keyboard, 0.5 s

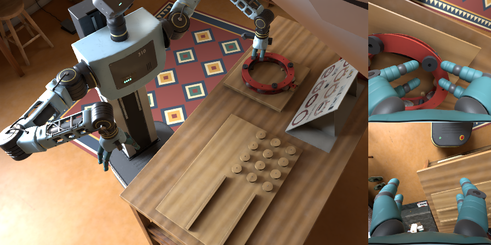R -304 1034 620, 0 100 0, 78 0 62, 112, tips 19 -66 131, 19 66 131, -19 66 131, -19 -66 131. L 271 1191 1221, -1 100 -1, 30 1 95, 34, tips 19 25 109, 19 -25 110, -19 -25 110, -19 24 109. Base. Camera 1248, -6 81 58, 100 7 0

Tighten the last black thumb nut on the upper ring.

L> a10 w17 q64
